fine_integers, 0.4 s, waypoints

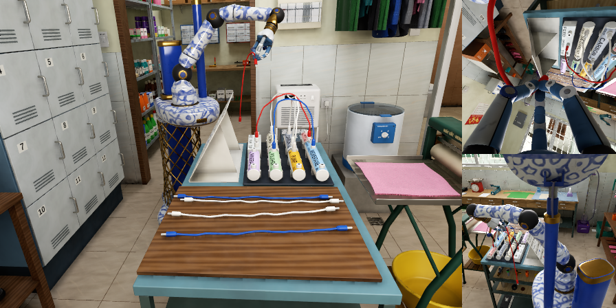R 406 281 1212, 29 -62 -73, 90 44 -2, 0, tips 0 -8 148, 5 4 147, -8 7 148. Base. Camera 1803 -478 1345, -85 37 -37, 41 91 -4
40624,28100,121227,12949,20923,-5385,26,0,-758,14755,531,373,14660,-784,671,14809,0,0,0

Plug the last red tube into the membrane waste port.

40606,28062,121256,12950,20928,-5387,0,0,-18,14422,-146,-59,14261,-3,-15,14293,51,1772,-500
